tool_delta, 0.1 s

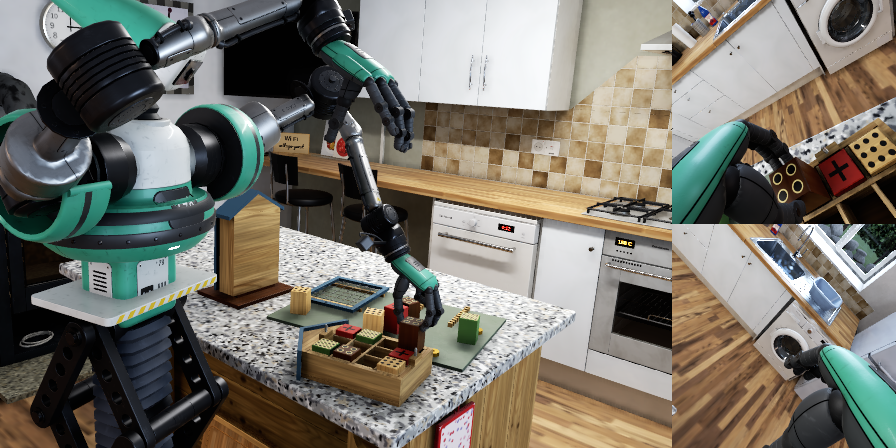R 48 82 899, 0 100 0, 89 0 -46, 96, tips 15 -12 123, 21 106 124, 4 106 125, -13 107 122, -28 104 102. L 184 485 1214, -2 100 -1, -87 -1 50, 38, tips 15 -18 124, 24 -71 125, 6 -71 125, -10 -43 56, -22 -42 51. Base. Camera 608, 1 23 97, 100 -5 0

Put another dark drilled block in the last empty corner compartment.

R500499500 L500500510500500500485t501482497i499509498m500509497r500500500l500500500 B500500500
